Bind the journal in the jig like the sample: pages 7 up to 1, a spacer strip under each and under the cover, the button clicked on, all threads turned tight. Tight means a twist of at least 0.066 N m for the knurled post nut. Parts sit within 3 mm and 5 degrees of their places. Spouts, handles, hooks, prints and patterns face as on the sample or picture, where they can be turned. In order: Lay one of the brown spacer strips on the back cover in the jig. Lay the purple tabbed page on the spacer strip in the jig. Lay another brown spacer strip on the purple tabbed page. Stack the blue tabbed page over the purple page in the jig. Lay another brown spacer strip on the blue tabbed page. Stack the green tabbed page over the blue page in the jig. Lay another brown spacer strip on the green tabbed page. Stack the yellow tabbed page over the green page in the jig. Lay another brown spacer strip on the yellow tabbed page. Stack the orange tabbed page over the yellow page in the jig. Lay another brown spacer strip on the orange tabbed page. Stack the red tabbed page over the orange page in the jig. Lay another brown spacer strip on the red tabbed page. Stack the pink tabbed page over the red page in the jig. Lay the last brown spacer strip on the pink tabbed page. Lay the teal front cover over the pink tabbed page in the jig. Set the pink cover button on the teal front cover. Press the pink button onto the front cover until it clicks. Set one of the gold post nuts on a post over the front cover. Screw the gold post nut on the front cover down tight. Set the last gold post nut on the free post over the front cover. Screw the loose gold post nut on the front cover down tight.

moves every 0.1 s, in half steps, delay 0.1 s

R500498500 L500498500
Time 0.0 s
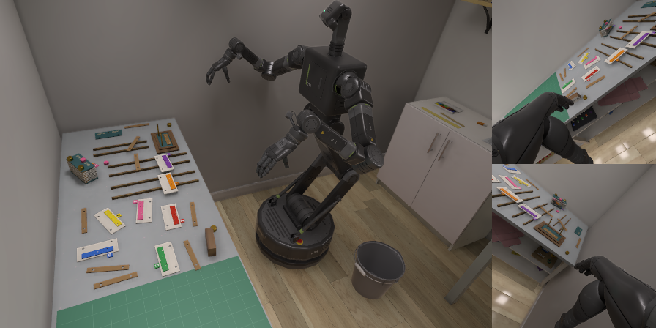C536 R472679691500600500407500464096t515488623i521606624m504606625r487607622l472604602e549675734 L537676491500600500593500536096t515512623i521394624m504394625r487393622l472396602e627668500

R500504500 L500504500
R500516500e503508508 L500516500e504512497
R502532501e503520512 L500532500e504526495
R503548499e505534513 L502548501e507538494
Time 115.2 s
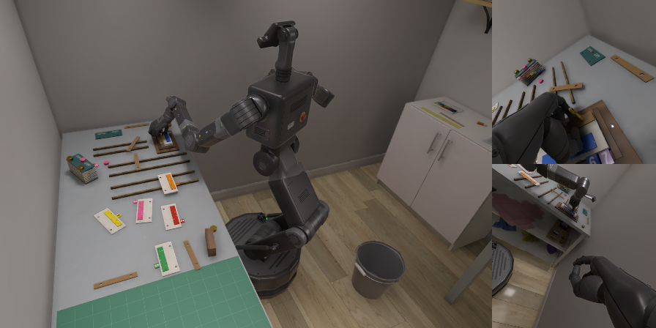C536 R537704697500600500402500479000t533578594i529610621m506540564r490538558l478538554e621684670 L396734623495599511589499545006t517468606i518438609m506457569r490459561l479460555e457698559

Lt500503501i500497500
Lt500504501i500497500
Li499498500
Lt499504500
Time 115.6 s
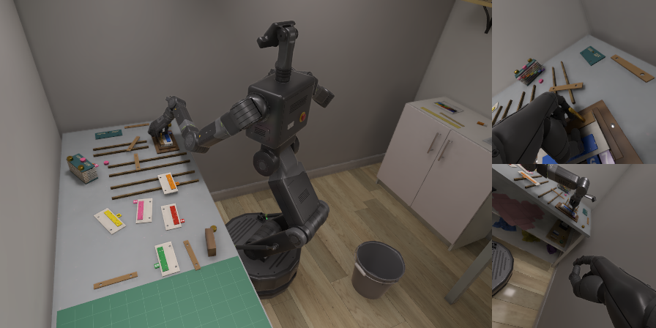C536 R536704697500600500402500479000t533578594i529610621m506540564r490538558l478538554e621684670 L396734623496599511589499545011t517472606i518434609m506457569r490459561l479460555e457698559

hold
hold
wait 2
Rt500494508i498500501m500500501
Rt497472524i493498502m500501503r500500502 Lt500501501
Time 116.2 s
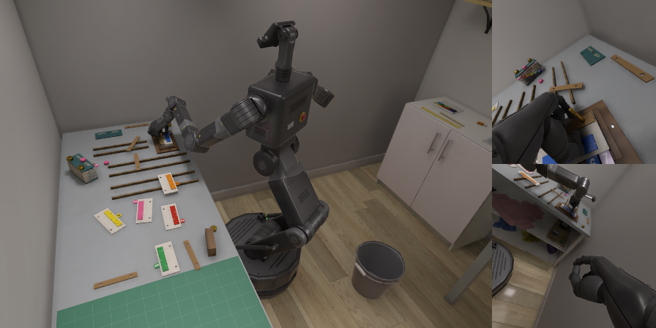C536 R536704697500600500402500479000t533578595i529610621m506540564r490538558l478538554e621684670 L396733623496599511589499545014t516474606i517433609m506457569r490459561l479460555e457698559

Rt491443531i490497502m500501505l501500502
Rt486428522i491496502m501502508r500501505l501501503
Rt485438506i493497501m501502507l501501504
Rt490461496
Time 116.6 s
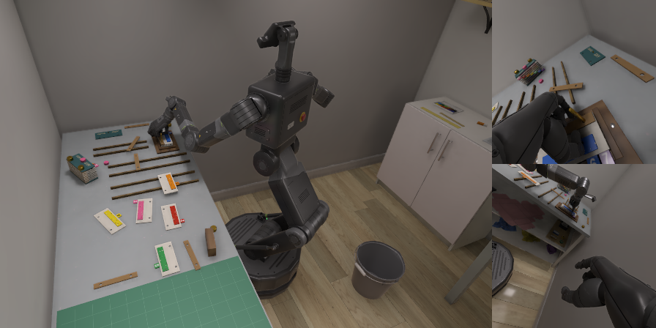C536 R536704697500600500402500479045t522514628i518607624m506542571r491538562l479538557e621684670 L396733623496599511589499545014t516474606i517433609m506457569r490459561l479460555e457698559

Rm500501502r500500502
Rr500501501l500500501 Lt500500501
Rt499506501i499498501r500501502 L501498498
R497496501500494500500t500513502i500492502 L501492498
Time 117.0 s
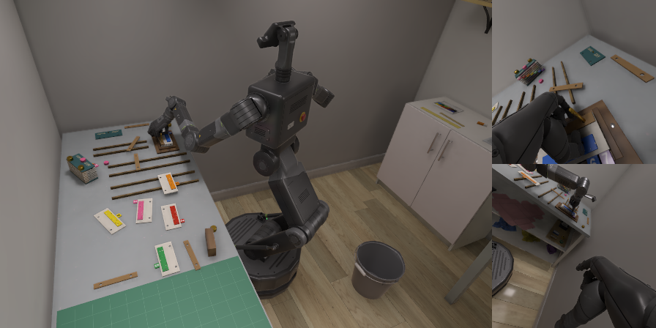C536 R536704697500600500402500479072t515488623i515606624m506543574r491539565l479539559e621684670 L396733623496599511589499545013t516473606i517433609m506457569r490459561l479460555e457698559

R495496506500488500500t500515500i500489501 L498482499e492492498
R493496514500474500500t500512495i500489500 L498464499i500499500m500500501r500500501l500500501
R490498522499464502500t500510489i500493498 L498446499t501499499m500500503r500500502l500500502
R486498529499450502500t500504493i500491490 L501436498i500500499m500500504l501501503
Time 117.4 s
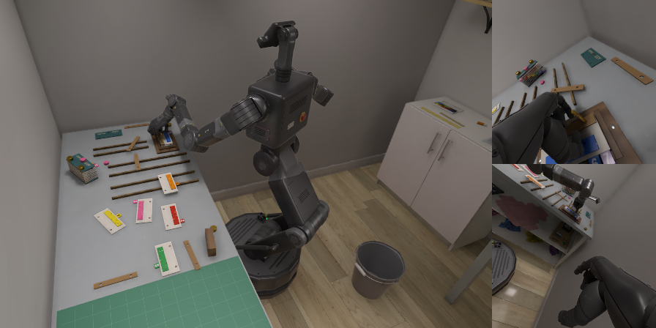C536 R536704699501600500406500467047t515506622i515592625m506543574r491540566l479539559e619681675 L396729623495599511589499545014t516474607i517433609m506457569r490459562l478460555e455696559

R484498534499442502500t500503494i500494492 L499430497m500500504r500500502
R485496533501446503500t500502496i500496492 L501426494500504500500r500500502l500500502
R485496526501456503500t500503497i500500501 L502424486500510500500
R490498515499468502500t498501499i500499497 L508430469498522499500r500500502l500500502
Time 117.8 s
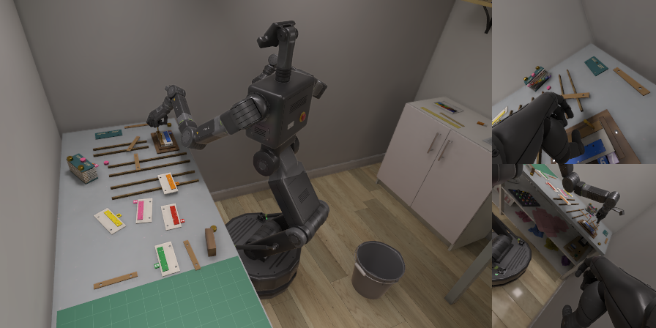C536 R532704706499600499424499435038t515511613i515584616m506543574r491540566l479539559e608676684 L396714623495599511590499543013t517473606i517433608m506457573r490459564l479461558e452692559

R494496508500480500500t500500499 L515442450498534499500r500501501e475504441
R499496502500490500500 L522462431496548498500r500501501e479516410
R501496498i500500499 L526482417496556498500e486524389
L528494409496562498500e495524376
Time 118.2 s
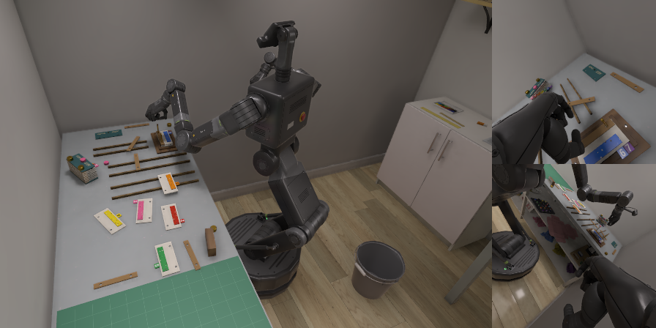C536 R531704708499600498433498425037t515512612i515583614m506543574r491540566l479539559e604676686 L400705612499600510598500518013t517473606i517433608m506457574r490460566l479461560e448695543

L529498407496566498500
L528498409496566500500
L529498407497566501500
L530498408497566501500
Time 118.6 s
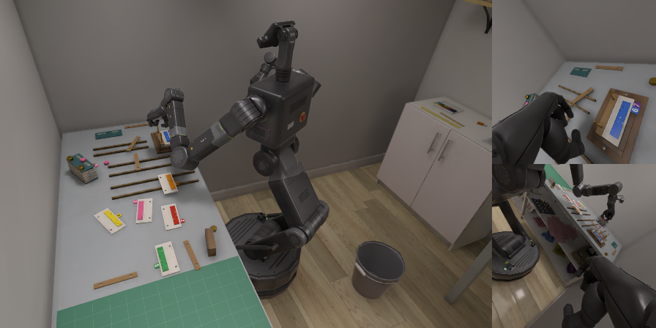C536 R531704708499600498433498426036t515511612i515583614m506543574r491540566l479539559e604676686 L405704594502600506596500473013t517473606i517433608m506457574r490460566l479461560e449697516

L531498406497566501500
L530498408497566501500
L528500409497566501500
L529500407497568501500
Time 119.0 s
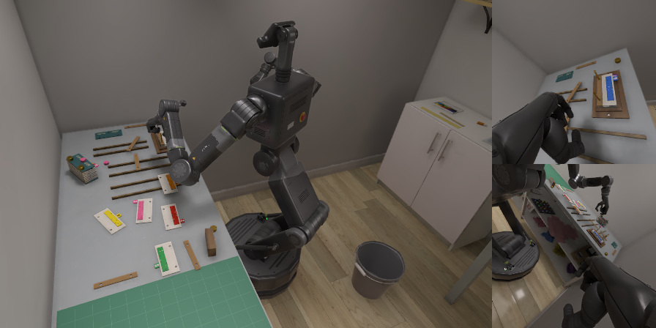C536 R531704708499600498433498426036t515511612i515583614m506543574r491540566l479539559e604677686 L412704575503600503574500433013t517473606i517433608m506457574r490460566l479461560e455690489

L530500408497566501500e545450400
L530498410499566502500e549462421
L530498414499564502500e549478444
L525498425499556502500
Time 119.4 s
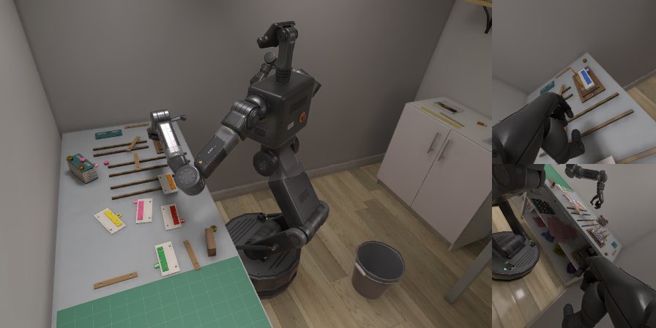C536 R532704707499600498433498426036t515511612i515583614m506543574r491540566l479539559e604677686 L418704557501600501536500407013t517473606i517433608m506457574r490460566l479461560e465682472

L521500437497546501500
L514502456497532501500
L508502473498520499500
L502502487500510500500
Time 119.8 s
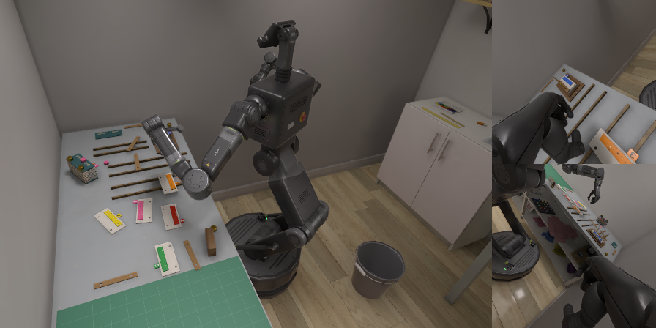C536 R532704707499600498433498426036t515511612i515583614m506543574r491540566l479539559e604676686 L422704545499600500508500400013t517473606i517433608m506457574r490460566l479461560e470682468

L500500496
hold
hold
hold
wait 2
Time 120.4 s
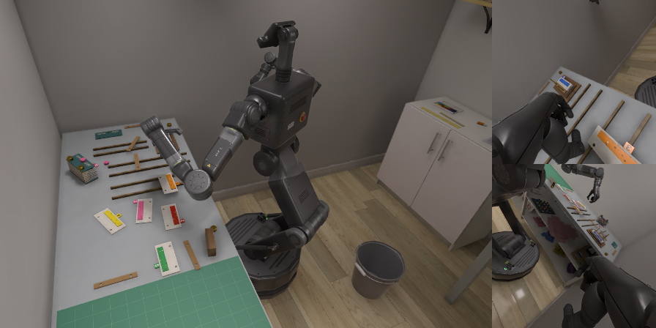C536 R532704707499600498433498426036t515511612i515583614m506543574r491540566l479539559e604676686 L422704545500600500505500400013t517473606i517433608m506457574r490460566l479461560e470682468

R500500500 L499500502
hold
L499500502
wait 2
B500500503
B499502511
B497504524
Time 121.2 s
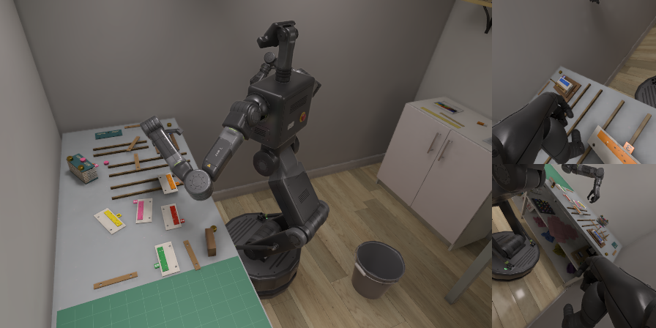C536 R530704707499600498434498425037t515511612i515583614m506543574r491540566l479539559e603676686 L422704543500600500506500400013t517473606i517433608m506457574r490460566l479461560e471682467

R499498497 B495506537
B493507549
L499500497 B492509559
B490510566
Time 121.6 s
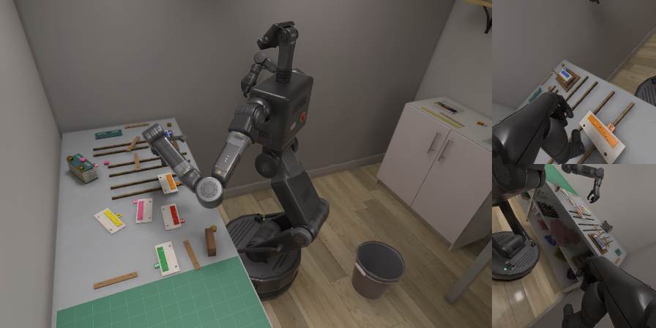C536 R512704700499600498445498417037t515511612i515583614m506543574r491540566l479539559e588676689 L427704523500600500520500402013t517473606i517433608m506457574r490460566l479461560e486682455

B490512573
B489512578
B489512580
B489512578
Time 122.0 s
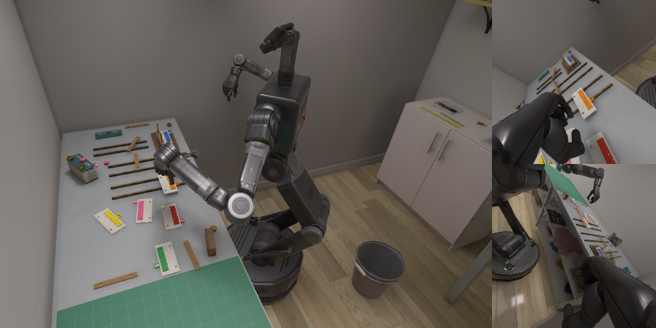C536 R486704683500600498464498407037t515511612i515583614m506543574r491540566l479539559e562676689 L441704492500600500541500409013t517473606i517433608m506457574r490460566l479461560e513682438

B489512577
B490511571
B491510565
B493508556
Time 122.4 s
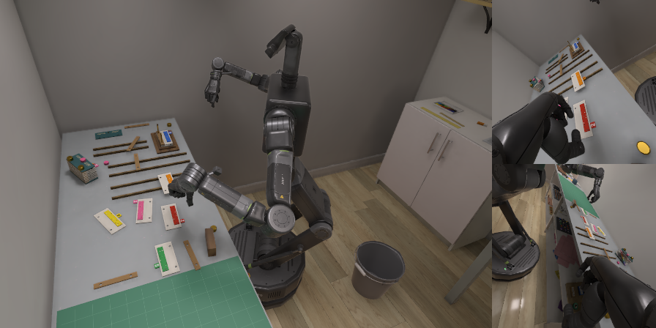C536 R465703662500600498485498401037t515511612i515583614m506543574r491540566l479539559e537676684 L461704466500600500559500419013t517473606i517433608m506457574r490460566l479461560e543682428

B494507546
B495505535
B497504523
B499501510
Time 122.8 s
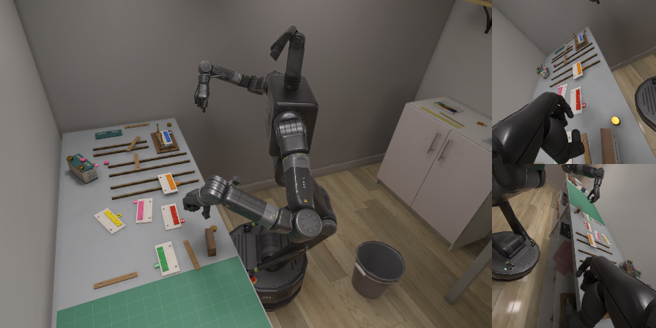C536 R455703649500600498496498400037t515511612i515583614m506543574r491540566l479539559e525676679 L474704454500600500567500426013t517473606i517433608m506457574r490460566l479461560e559682426

B500502508
B500503516
B500506530
L500500496501500498500 B500508543
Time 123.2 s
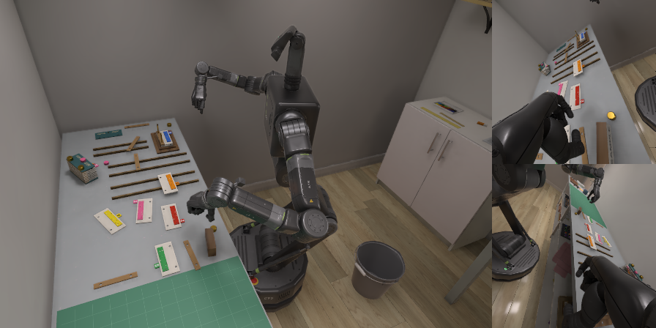C536 R451704644500600498500498400037t515511612i515583614m506543574r491540566l479539559e519676676 L478704450500600499571500429013t517473606i517433608m506457574r490460566l479461560e565682425

B500511554
B499513563
B499515571
B499515575
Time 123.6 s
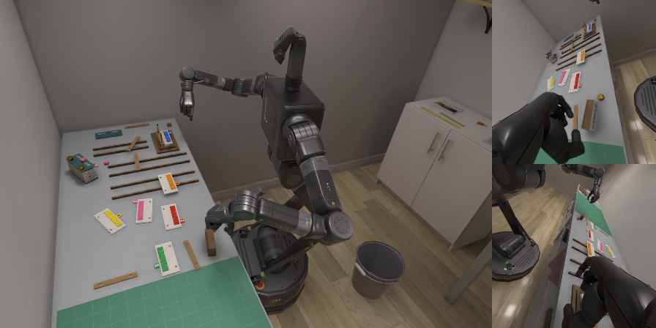C536 R437704619501600498518498402037t515511612i515583614m506543574r491540566l479539559e498676664 L498704433501600500582499443013t517473606i517433608m506457574r490460566l479461560e587682424

B499516579
B499516580
B500515578
B500515576
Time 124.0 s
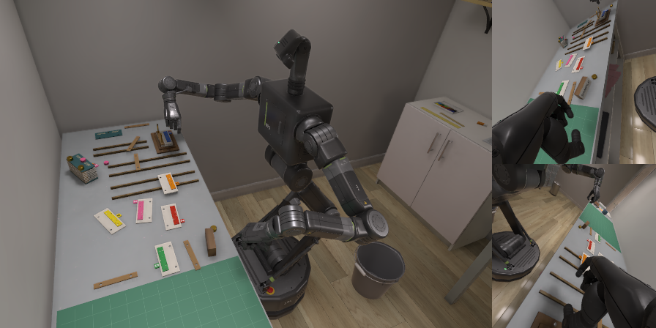C536 R425704585501600499540498408037t515511612i515583614m506543574r491540566l479539559e475676642 L528704417500600500593500463013t517473606i517433608m506457574r490460566l479461560e617682429

B499514571
B499513563
B500511553
L499498502 B500509543
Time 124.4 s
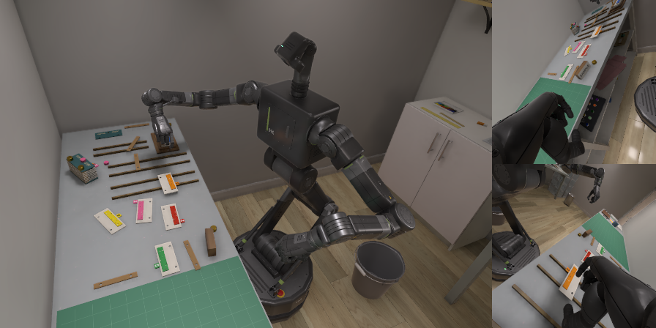C536 R422704555501600499556498417037t515511612i515583614m506543574r491540566l479539559e460676620 L554704409500600500598500481013t517473606i517433608m506457574r490460566l479461560e639682438

B500506530
B500503518
B500501508
B501501509
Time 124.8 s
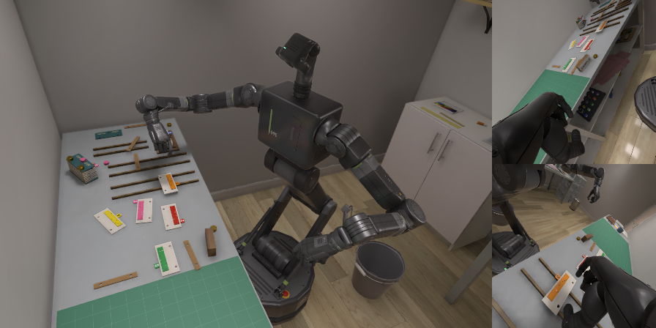C536 R422704545501600499561498421037t515511612i515583614m506543574r491540566l479539559e456676613 L563704408500600500599500488013t517473606i517433608m506457574r490460566l479461560e646682442

B503503520
B505506535
B506508546
B507509557
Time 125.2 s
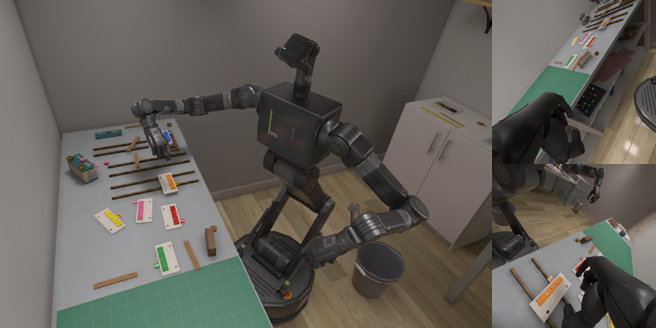C536 R422704531502600499568498427037t515511612i515583614m506543574r491540566l479539559e450676601 L574704407501600500600499496013t517473606i517433608m506457574r490460566l479461560e654682447

B508510565
B509512572
B509513576
B510513579
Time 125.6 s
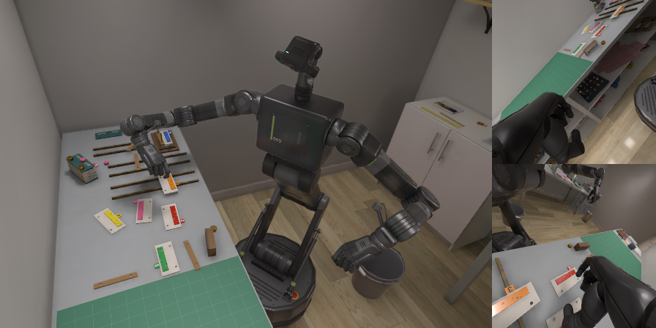C536 R426704497502600499581498442037t515511612i515583614m506543574r491540566l479539559e439676572 L600704406500600500599500516013t517473606i517433608m506457574r490460566l479461560e671682462

B510513581
B510513579
B509512575
B508511570
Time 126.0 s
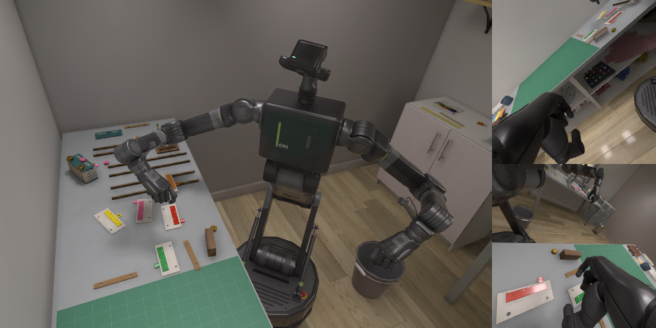C536 R439704461502600500593498462037t515511612i515583614m506543574r491540566l479539559e435676536 L629704412500600500592500539013t517473606i517433608m506457574r490460566l479461560e685682483

B507510560
B507509551
B506507540
B504504528
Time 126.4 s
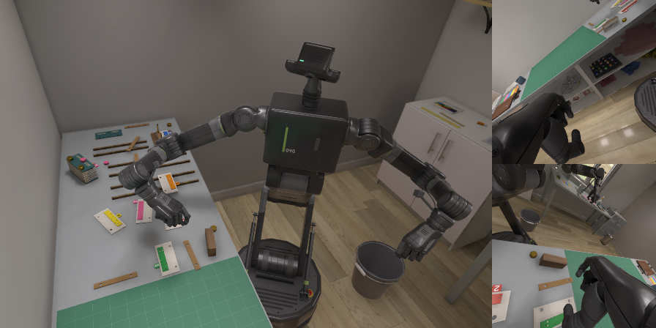C536 R453704439502600500597498477037t515511612i515583614m506543574r491540566l479539559e436676513 L648704420500600500585500552013t517473606i517433608m506457574r490460566l479461560e692682498

B502502515
hold
hold
hold
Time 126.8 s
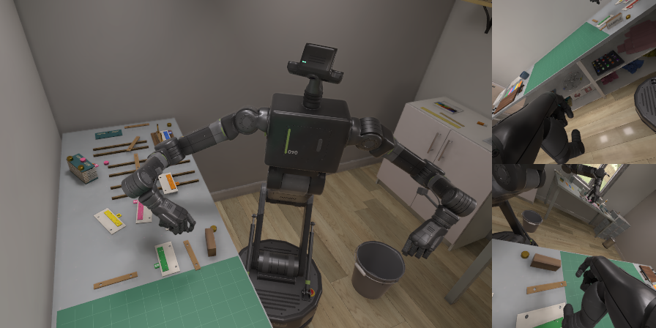C536 R455704435502600500598498480037t515511612i515583614m506543574r491540566l479539559e437676509 L651704422500600500584500555013t517473606i517433608m506457574r490460566l479461560e693682501

hold
hold
R498502495500494500500
R495508491500486500500
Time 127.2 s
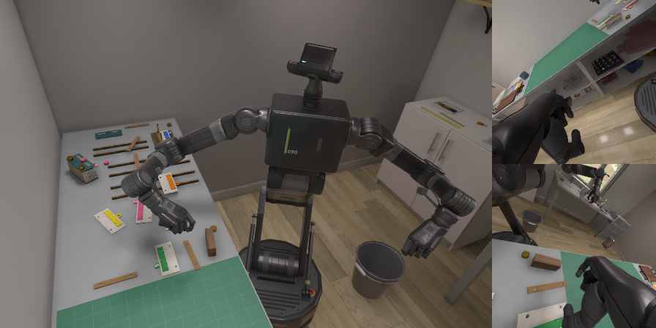C536 R455704435502600500598498481037t515511612i515583614m506543574r491540566l479539559e437676508 L651704422500600500584500555013t517473606i517433608m506457574r490460566l479461560e693682501

R491522482500474500500e504496464
R486538473501462498500e504486451
R481558466499450497500e509484434
R476572462499444497500e518488420
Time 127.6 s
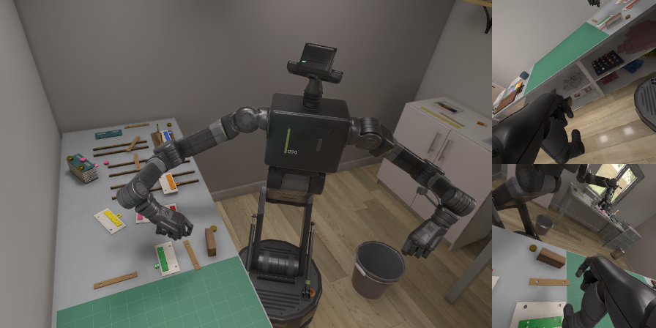C536 R452711431503600501600497506037t515511612i515583614m506543574r491540566l479539559e438675498 L651704422500600500584500555013t517473606i517433608m506457574r490460566l479461560e693682501

R479572466498446499500e523488420
R482564472500454500500e524488427
R487546481499468502500e520494448
R492534489499482502500e515502467
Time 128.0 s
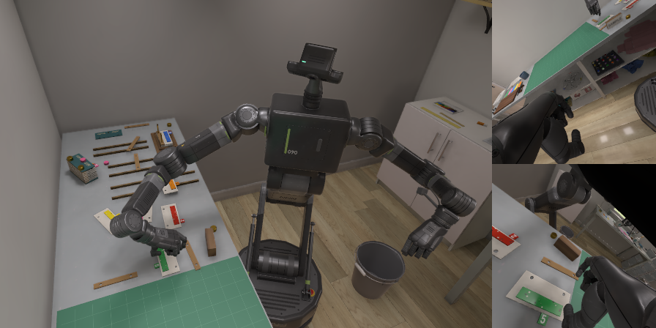C536 R448724425503600502593496536037t515511612i515583614m506543574r491540566l479539559e443673484 L651704422500600501584500555013t517473606i517433608m506457574r490460566l479461560e693682501

R497520496500492500500
R500514500
R500508500
R500506500
